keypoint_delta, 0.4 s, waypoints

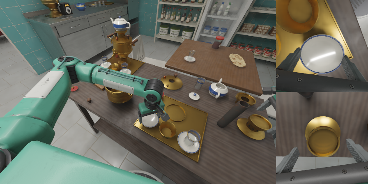R 584 451 261, 0 100 1, 33 -1 94, 110. L 60 513 304, 0 100 1, -95 0 -31, 92. Base. Head 15 46. Camera 1278, 0 72 69, 100 0 0

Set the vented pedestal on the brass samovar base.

R502539501502500499498500500 L499523499503501502495501498 B500500500
